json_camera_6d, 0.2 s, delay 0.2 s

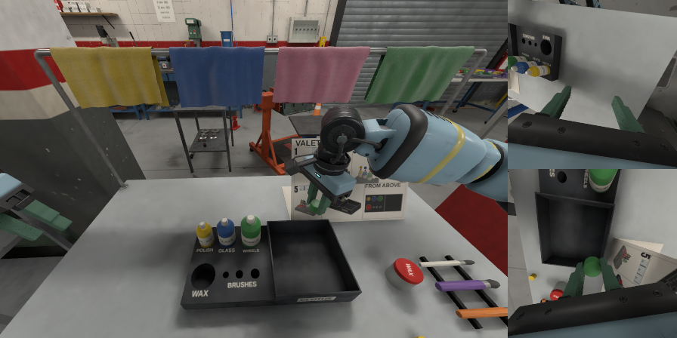R 161 92 436, 1 79 61, -39 -56 73, 29. L -426 123 348, 36 72 60, -93 31 18, 75. Base. Camera 1333, 0 -79 -62
{"right": {"position": [0.161, 0.092, 0.436], "rotation": [-0.919, 0.245, -0.308, -0.393, -0.555, 0.733], "gripper": 0.029}, "left": {"position": [-0.426, 0.123, 0.348], "rotation": [0.054, 0.620, -0.783, -0.933, 0.310, 0.182], "gripper": 0.075}, "base": [0.000, 0.000, 0.000]}

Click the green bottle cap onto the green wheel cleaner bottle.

{"right": {"position": [0.068, 0.092, 0.427], "rotation": [-0.919, 0.244, -0.309, -0.393, -0.556, 0.732], "gripper": 0.000}, "left": {"position": [-0.426, 0.123, 0.348], "rotation": [0.054, 0.620, -0.783, -0.933, 0.311, 0.182], "gripper": 0.075}, "base": [0.000, 0.000, 0.000]}
